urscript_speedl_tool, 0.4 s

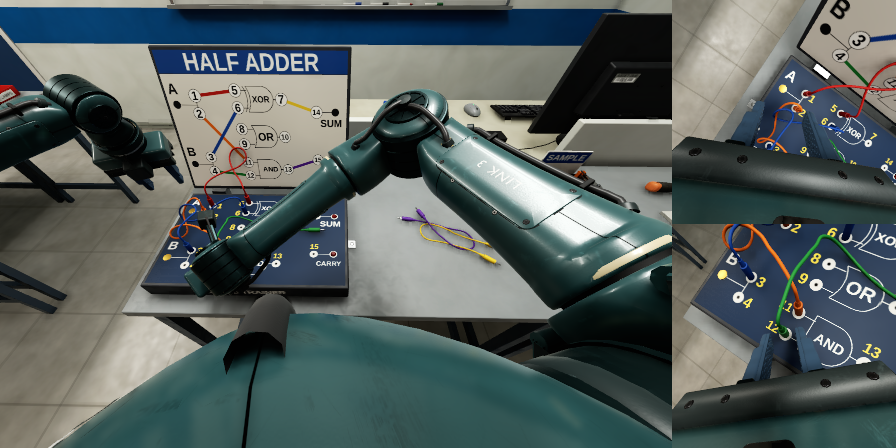R -238 453 261, -41 79 45, 75 1 67, 30. L -381 348 418, -13 93 33, 93 0 37, 50. Base. Head -13 50. Camera 533, 0 77 64, 100 0 0

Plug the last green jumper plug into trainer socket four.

speedl(in_tool([0.049, 0.018, -0.130, -0.13, -0.14, 0.15]), a=5) # right
rq_move(186) # right
speedl(in_tool([-0.002, 0.013, -0.030, 0.10, -0.14, -0.30]), a=5) # left
rq_move(139) # left
set_base([0.000, 0.000, 0.000])
set_head([0.00, 0.00])
